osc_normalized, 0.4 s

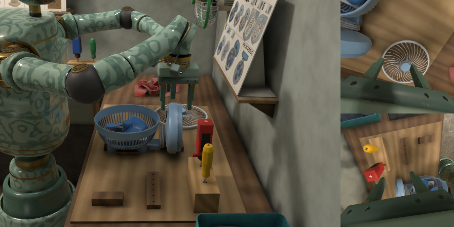R 537 -290 286, -1 -1 -100, -100 -5 1, 66. L 553 133 155, -1 -1 -100, -13 99 -1, 72. Base. Camera 449 -1219 700, 7 90 -43, 100 -6 4

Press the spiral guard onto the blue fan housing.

[0.000, 0.000, 0.000, 0.000, 0.000, 0.000, -0.20, 0.270, 0.313, -0.291, 0.000, 0.000, 0.000, -0.31, 0.000, 0.000, 0.000]
